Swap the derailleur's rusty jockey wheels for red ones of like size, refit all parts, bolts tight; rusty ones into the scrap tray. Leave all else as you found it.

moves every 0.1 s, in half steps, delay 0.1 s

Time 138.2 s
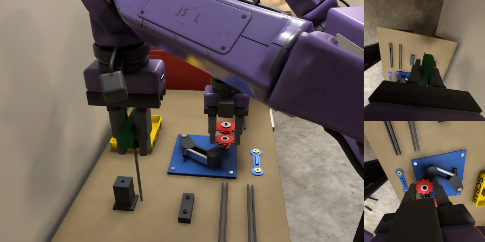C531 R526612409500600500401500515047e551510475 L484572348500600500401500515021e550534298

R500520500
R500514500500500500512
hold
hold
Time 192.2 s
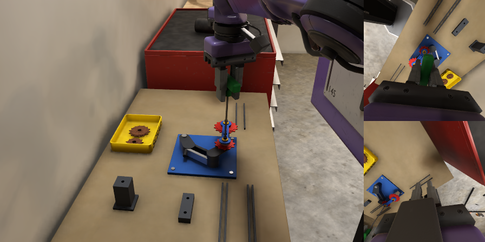C531 R532584485500600500559500581017e591564534 L526583409499600499402499480021e546519329

L498500501502658499500
L498500501502658499500e458580494
L500500503500658497500
L501500502500660497500e464582502
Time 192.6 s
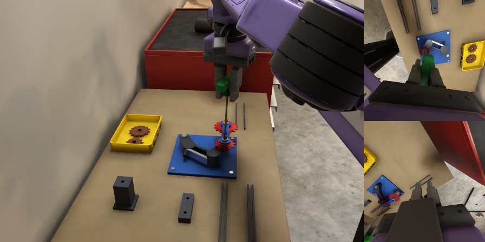C531 R532584485499600500559500581017e591564534 L526583409499600499419500559021e539530327

L501500502502660499500
L501500502502660499500e470586507
L501502502502658499500
L501502502502658499500e479580515
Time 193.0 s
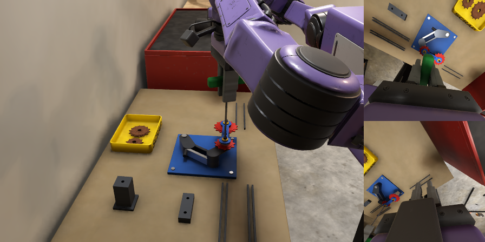C531 R532584485500600500559500581017e591564534 L526583409499600499490501599021e534541327

L501502502500658497500e483578520
L501502502500658497500
L501502502500658497500e492546516
L501502502502658499500e496526508
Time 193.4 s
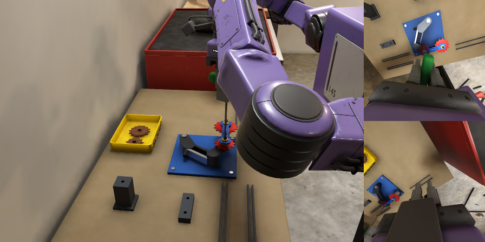C531 R532584485500600500559500581017e591564534 L526583410500600500566501575021e532553330

L503500500502660499500e498514504
L503500500500656500500e500502503
L501500502500632500500
L501500502500602500500
